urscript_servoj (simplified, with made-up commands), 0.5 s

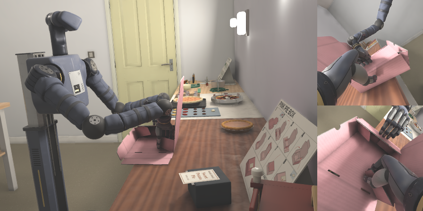R joints 53 20 -55 75 79 -83 -51, 526 -48 820, -11 -11 -99, -9 99 -10, 1, tips 20 30 124, 21 49 125, 5 44 123, -12 47 120, -28 50 109. L joints 20 26 -12 92 99 -83 -71, 480 116 873, 2 -58 -82, -2 82 -58, 46, tips 15 -17 124, 21 -77 126, 4 -78 125, -12 -78 122, -27 -80 109. Torso joints 674. Base. Camera 798 -1354 1298, -20 96 -21, 98 19 -7
right: servoj([0.9234, 0.3452, -0.9613, 1.3061, 1.3857, -1.4550, -0.8834])
right: rq_move(251)
right: set_thumb([0.020, 0.030, 0.124])
right: set_index([0.021, 0.049, 0.125])
right: set_middle([0.005, 0.044, 0.123])
right: set_ring([-0.012, 0.047, 0.120])
right: set_little([-0.028, 0.050, 0.109])
left: servoj([0.3534, 0.4557, -0.2056, 1.6010, 1.7258, -1.4463, -1.2327])
left: rq_move(133)
left: set_thumb([0.015, -0.017, 0.124])
left: set_index([0.021, -0.077, 0.126])
left: set_middle([0.004, -0.078, 0.125])
left: set_ring([-0.012, -0.078, 0.122])
left: set_little([-0.027, -0.080, 0.109])
set_torso([0.674])
set_base([0.000, 0.000, 0.0000])

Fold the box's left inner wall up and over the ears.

right: servoj([0.9273, 0.3718, -0.9403, 1.3673, 1.3874, -1.4591, -0.8340])
right: rq_move(129)
right: set_thumb([0.015, 0.011, 0.124])
right: set_index([0.021, 0.075, 0.126])
right: set_middle([0.005, 0.073, 0.125])
right: set_ring([-0.013, 0.070, 0.121])
right: set_little([-0.028, 0.074, 0.109])
left: servoj([0.3481, 0.4570, -0.2059, 1.6009, 1.7193, -1.4419, -1.2309])
left: rq_move(139)
left: set_index([0.021, -0.077, 0.125])
left: set_middle([0.004, -0.072, 0.125])
